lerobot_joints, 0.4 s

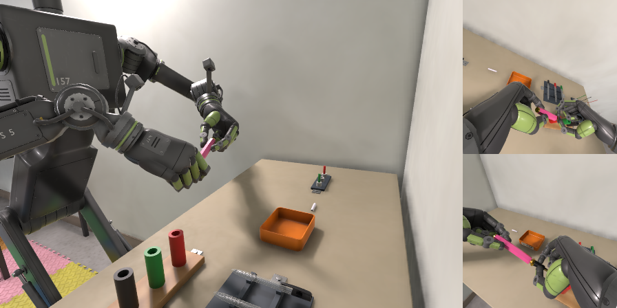R joints 37 38 -46 112 48 -59 57, 480 -56 903, -8 55 -83, 99 14 -1, 0, tips 16 35 107, 19 54 109, 6 45 63, -10 43 56, -22 42 51. L joints 42 45 -57 119 40 -47 113, 473 27 951, 5 -90 -44, -92 -21 33, 2, tips 17 -35 123, 17 -57 124, 7 -45 63, -10 -43 56, -22 -42 51. Torso joints 417. Base. Camera 786 -435 1087, -47 84 -27, 88 48 -4
{"right_j1.pos": 36.8, "right_j2.pos": 38.4, "right_j3.pos": -46.1, "right_j4.pos": 112.0, "right_j5.pos": 47.6, "right_j6.pos": -59.0, "right_j7.pos": 57.0, "right_grip.pos": 0, "right_thumb_x.pos": 16.3, "right_thumb_y.pos": 35.1, "right_thumb_z.pos": 106.7, "right_index_x.pos": 19.0, "right_index_y.pos": 54.5, "right_index_z.pos": 108.9, "right_middle_x.pos": 6.4, "right_middle_y.pos": 44.6, "right_middle_z.pos": 62.8, "right_ring_x.pos": -10.5, "right_ring_y.pos": 43.0, "right_ring_z.pos": 56.0, "right_little_x.pos": -22.0, "right_little_y.pos": 42.2, "right_little_z.pos": 50.8, "left_j1.pos": 41.6, "left_j2.pos": 45.0, "left_j3.pos": -56.9, "left_j4.pos": 119.3, "left_j5.pos": 39.8, "left_j6.pos": -46.7, "left_j7.pos": 113.0, "left_grip.pos": 2, "left_thumb_x.pos": 16.8, "left_thumb_y.pos": -34.6, "left_thumb_z.pos": 123.4, "left_index_x.pos": 17.2, "left_index_y.pos": -57.3, "left_index_z.pos": 124.4, "left_middle_x.pos": 6.6, "left_middle_y.pos": -44.9, "left_middle_z.pos": 62.8, "left_ring_x.pos": -10.2, "left_ring_y.pos": -43.0, "left_ring_z.pos": 56.3, "left_little_x.pos": -22.2, "left_little_y.pos": -41.6, "left_little_z.pos": 50.9, "t1.pos": 416.8, "forward.pos": 0.0, "left.pos": 0.0, "turn_left.pos": 0.0}

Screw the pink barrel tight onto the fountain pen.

{"right_j1.pos": 36.9, "right_j2.pos": 38.3, "right_j3.pos": -46.2, "right_j4.pos": 112.1, "right_j5.pos": 47.5, "right_j6.pos": -59.0, "right_j7.pos": 57.1, "right_grip.pos": 0, "right_thumb_x.pos": 18.3, "right_thumb_y.pos": 51.1, "right_thumb_z.pos": 98.6, "right_index_x.pos": 22.6, "right_index_y.pos": 36.5, "right_index_z.pos": 94.8, "right_middle_x.pos": 6.4, "right_middle_y.pos": 44.7, "right_middle_z.pos": 62.7, "right_ring_x.pos": -10.7, "right_ring_y.pos": 43.2, "right_ring_z.pos": 55.9, "right_little_x.pos": -21.6, "right_little_y.pos": 42.3, "right_little_z.pos": 50.9, "left_j1.pos": 38.1, "left_j2.pos": 47.8, "left_j3.pos": -58.6, "left_j4.pos": 117.1, "left_j5.pos": 32.3, "left_j6.pos": -28.3, "left_j7.pos": 99.9, "left_grip.pos": 0, "left_thumb_x.pos": 19.3, "left_thumb_y.pos": -55.8, "left_thumb_z.pos": 115.3, "left_index_x.pos": 19.9, "left_index_y.pos": -36.4, "left_index_z.pos": 115.4, "left_middle_x.pos": 6.6, "left_middle_y.pos": -45.0, "left_middle_z.pos": 63.1, "left_ring_x.pos": -10.4, "left_ring_y.pos": -43.2, "left_ring_z.pos": 56.2, "left_little_x.pos": -21.8, "left_little_y.pos": -41.6, "left_little_z.pos": 50.8, "t1.pos": 416.9, "forward.pos": 0.0, "left.pos": 0.1, "turn_left.pos": 0.0}
